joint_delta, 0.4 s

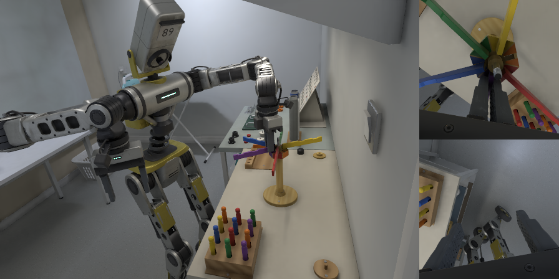R joints -39 101 51 112 -78 97 66, 360 -385 270, 1 -1 -100, -58 -82 0, 74. L joints 97 21 -95 81 97 -88 -68, 497 73 213, 0 0 -100, 79 -61 0, 5. Torso joints 438. Base. Camera 910 -649 628, -63 66 -40, 76 64 -13

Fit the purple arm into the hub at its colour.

L499500499501499501501510 B500500500
